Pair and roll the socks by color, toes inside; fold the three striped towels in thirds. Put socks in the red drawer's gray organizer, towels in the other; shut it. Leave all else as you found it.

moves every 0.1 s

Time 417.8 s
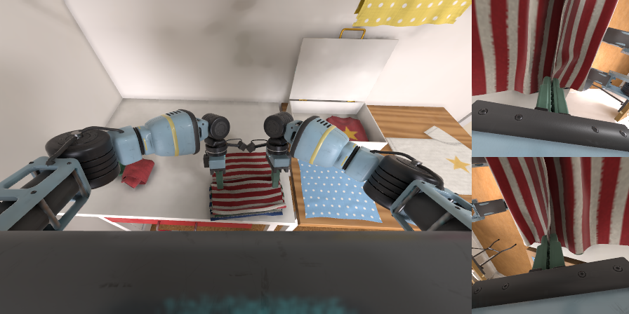C555 R533645319503587451494550587002e584583291 L486643318503587450506450414002e427572300 E500555

hold
hold
hold
R500496501500500500532 L500496501500500500532
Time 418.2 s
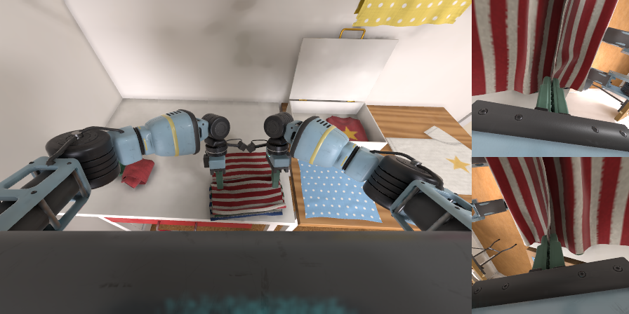C555 R534645319503587450494550586002e583583291 L486643317503587450506450414002e427572300 E500555

R500493502 L500493503
R500493504 L499493505
R500495505 L499495505
R499496507 L500496506
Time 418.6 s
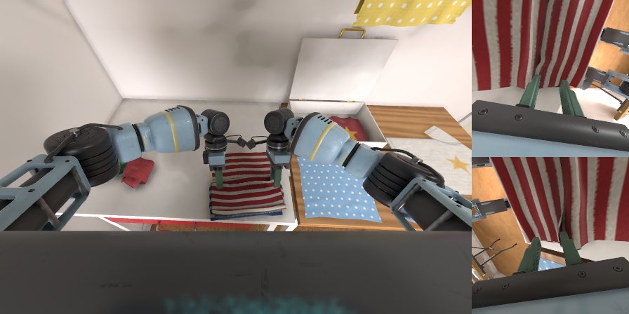C555 R534642321503587450494550586034e583582291 L486641320503587450506450414034e427571301 E500555

R499496507501500500500e497493505 L500496507501500500500
R500496507 L499496507
R500496507501500500500 L499496507501500500500
R499497507501500500500 L500497507501500500500
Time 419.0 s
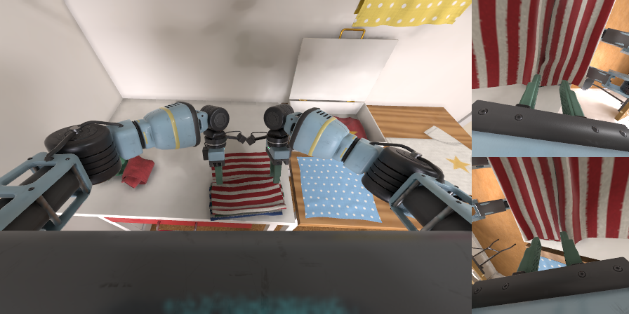C555 R533641324503587451494549587034e582580293 L485639323503587451506451413034e428570301 E500555

R499496507 L500496508502500500500
R500496507501500500500 L500496507
R500497507502500500500 L500496506501500501500
R499498505 L500498504
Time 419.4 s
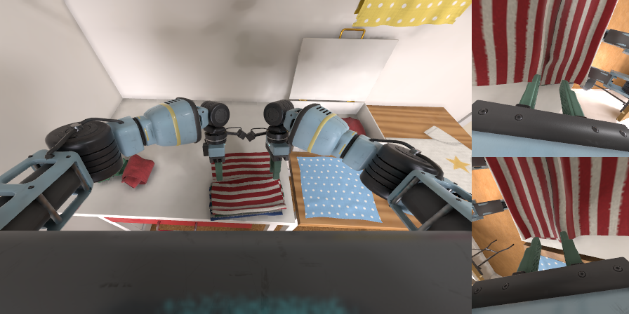C555 R533639327503588453494547588034e581578294 L486637326503588453506453412034e429568302 E500555

hold
hold
hold
R499500510504500500500 L497500510505500500500
R498500521509500501500 L494500521509500500500e497491503
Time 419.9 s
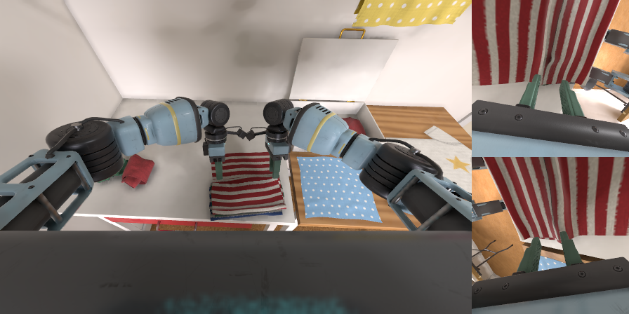C555 R533639329503589455494545589034e580578295 L485638327503589455506455411034e429568302 E500555

R497500526511500501500 L493499526511500501500
R496500525511500501500 L494500525511500501500
R496499525511500501500 L494500525511500501500
R497500525511500501500 L494501525511500501500
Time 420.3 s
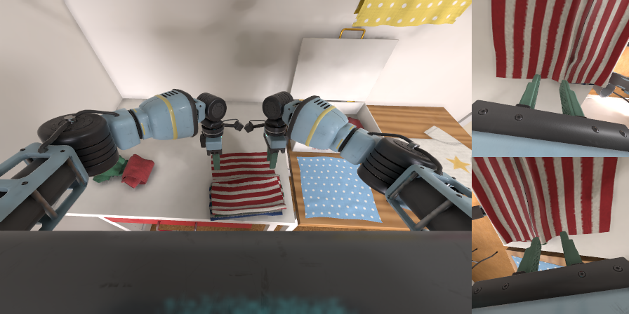C555 R532639339502595468493532595034e578575296 L483638337502595468506468405034e428564303 E500555

R497505524510500500500 L495505523510500501500
R497509523510501500500 L495509522510500501500
R497511522510500501500 L495511522510500501500
R497512521510500501500 L496512522510500500500
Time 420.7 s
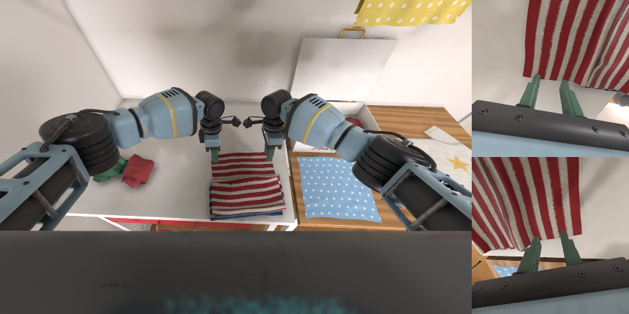C555 R530642350501599485493515599034e575575297 L480641348501599485507485401034e429564303 E500555

R497512521509500501500 L496512521509500500500
R497510520509500501500 L496510520509500501500
R498506513 L498506513
hold
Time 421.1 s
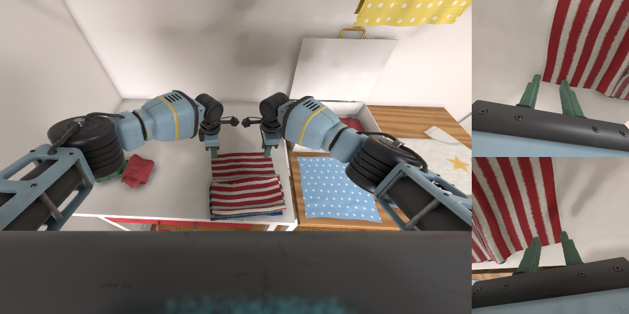C555 R529646357500600496493504600034e572576297 L479645355500600496507496400034e431566303 E500555

hold
hold
R500504501 L500503500
R500507502 L501507499
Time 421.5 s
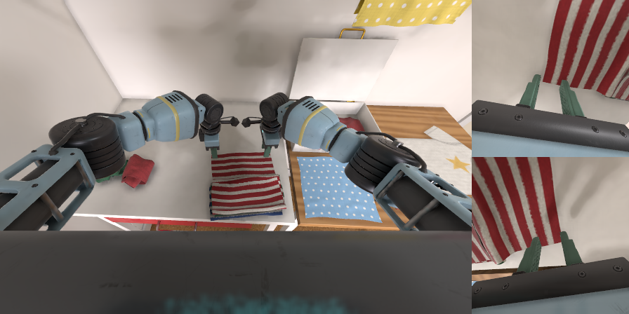C555 R529646358500600496493504600034e571576297 L479645356500600496507496400034e432566303 E500555

R500509502 L502510499
R500509502 L502509499
R501509501 L502509499e505501499
R501508501 L501509499
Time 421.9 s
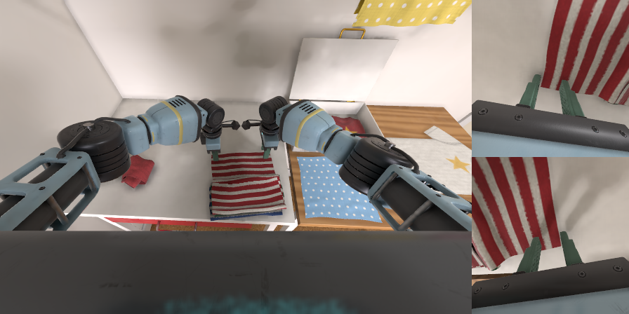C555 R530650359500600496493504600034e569577297 L480650355500600496507496400034e434568302 E500555

R500508501 L501508500
R499509501 L500508499
L500505500
R500502500
